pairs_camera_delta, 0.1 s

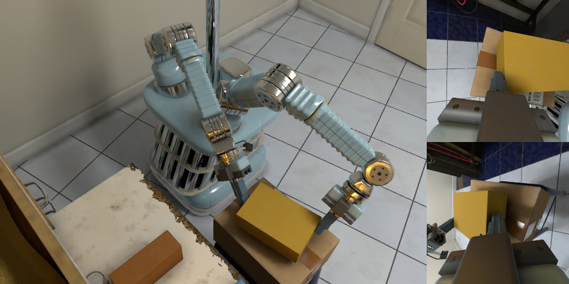R 88 168 1056, 35 93 11, -74 20 65, 0. L 290 237 990, -52 76 38, -70 -64 33, 0. Camera 1562, 0 -64 -77

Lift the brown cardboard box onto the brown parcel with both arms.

R: position x=+8 y=+5 z=+5 rotation rx=-0.9 ry=+0.1 rz=-0.9 grip=+1 | L: position x=-6 y=+4 z=+8 rotation rx=+0.6 ry=-0.1 rz=+1.2
